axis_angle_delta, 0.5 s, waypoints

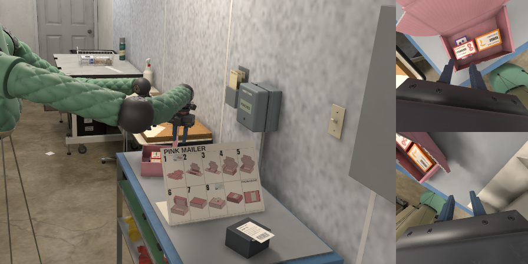R 826 -3 242, -3 6 -100, 82 -57 -6, 35. L 752 294 204, 25 -5 -97, -70 -70 -14, 35. Base. Camera 402 -1733 893, 27 91 -33, 96 -26 6

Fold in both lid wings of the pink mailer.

right position: 0.6 3.7 -0.5; rotation: 0.17 0.04 0.99 12.9
left position: 6.2 6.2 2.6; rotation: 0.17 0.33 -0.93 31.0
base: 0.0 0.0 0.0
